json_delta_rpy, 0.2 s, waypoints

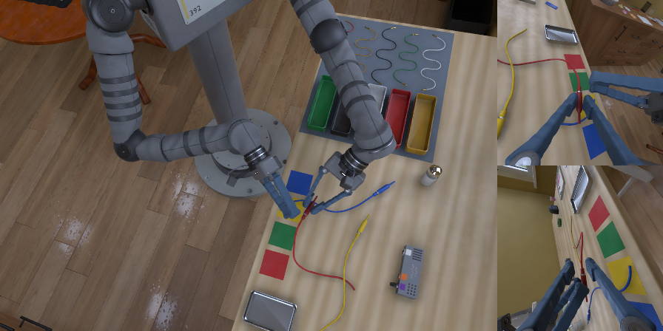R 635 -164 88, 90 -7 -44, -44 -15 -88, 24. L 655 -107 81, -2 -74 -67, -95 -18 24, 11. Camera 867 -335 1057, -39 15 -91, 60 79 -12

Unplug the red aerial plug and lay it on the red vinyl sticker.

{"right": {"position": {"x": 11.8, "y": 5.6, "z": -7.8}, "rotation": {"roll": 0.0, "pitch": 0.0, "yaw": -0.5}}, "left": {"position": {"x": 0.0, "y": 0.1, "z": -0.1}, "grip": 0.00}}
